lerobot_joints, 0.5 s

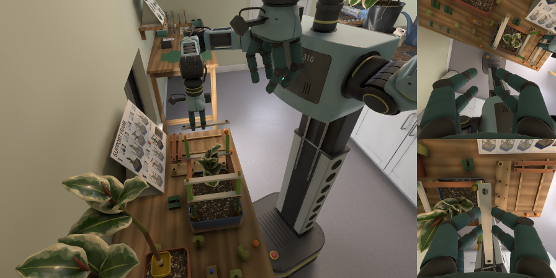R joints 82 51 -83 121 -94 93 0, 397 -159 338, 0 0 -100, -35 -94 0, 12, tips 19 -14 130, 19 13 131, -19 15 131, -19 -13 131. L joints 149 40 -105 104 -42 103 -26, 344 138 624, 0 0 -100, 0 -100 0, 30, tips 19 23 131, 19 -23 131, -19 -23 131, -19 23 131. Torso joints 820. Base. Camera 634 466 834, -31 -70 -65, -89 45 -6
{"right_j1.pos": 81.6, "right_j2.pos": 51.5, "right_j3.pos": -82.7, "right_j4.pos": 121.3, "right_j5.pos": -94.2, "right_j6.pos": 93.2, "right_j7.pos": -0.4, "right_grip.pos": 10, "right_thumb_x.pos": 18.7, "right_thumb_y.pos": -14.3, "right_thumb_z.pos": 130.2, "right_index_x.pos": 18.6, "right_index_y.pos": 13.4, "right_index_z.pos": 130.6, "right_middle_x.pos": -18.6, "right_middle_y.pos": 15.0, "right_middle_z.pos": 130.7, "right_ring_x.pos": -18.6, "right_ring_y.pos": -12.8, "right_ring_z.pos": 130.5, "left_j1.pos": 148.5, "left_j2.pos": 40.1, "left_j3.pos": -105.1, "left_j4.pos": 104.5, "left_j5.pos": -41.6, "left_j6.pos": 102.7, "left_j7.pos": -26.2, "left_grip.pos": 27, "left_thumb_x.pos": 18.6, "left_thumb_y.pos": 23.1, "left_thumb_z.pos": 131.0, "left_index_x.pos": 18.6, "left_index_y.pos": -23.1, "left_index_z.pos": 131.4, "left_middle_x.pos": -18.6, "left_middle_y.pos": -23.1, "left_middle_z.pos": 131.4, "left_ring_x.pos": -18.6, "left_ring_y.pos": 23.1, "left_ring_z.pos": 131.4, "t1.pos": 820.1, "forward.pos": 0.0, "left.pos": 0.0, "turn_left.pos": 0.0}

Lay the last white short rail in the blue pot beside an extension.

{"right_j1.pos": 80.5, "right_j2.pos": 46.6, "right_j3.pos": -83.8, "right_j4.pos": 118.0, "right_j5.pos": -96.2, "right_j6.pos": 92.3, "right_j7.pos": 3.1, "right_grip.pos": 0, "right_thumb_x.pos": 18.7, "right_thumb_y.pos": 2.7, "right_thumb_z.pos": 123.2, "right_index_x.pos": 18.6, "right_index_y.pos": -17.3, "right_index_z.pos": 111.8, "right_middle_x.pos": -18.6, "right_middle_y.pos": -15.0, "right_middle_z.pos": 112.8, "right_ring_x.pos": -18.6, "right_ring_y.pos": 17.3, "right_ring_z.pos": 112.3, "left_j1.pos": 148.6, "left_j2.pos": 40.1, "left_j3.pos": -105.1, "left_j4.pos": 104.5, "left_j5.pos": -41.6, "left_j6.pos": 102.7, "left_j7.pos": -26.1, "left_grip.pos": 27, "left_thumb_x.pos": 18.6, "left_thumb_y.pos": 23.1, "left_thumb_z.pos": 130.3, "left_index_x.pos": 18.6, "left_index_y.pos": -22.8, "left_index_z.pos": 131.5, "left_middle_x.pos": -18.6, "left_middle_y.pos": -22.9, "left_middle_z.pos": 131.5, "left_ring_x.pos": -18.6, "left_ring_y.pos": 22.9, "left_ring_z.pos": 131.5, "t1.pos": 820.1, "forward.pos": 0.0, "left.pos": -0.1, "turn_left.pos": 0.0}
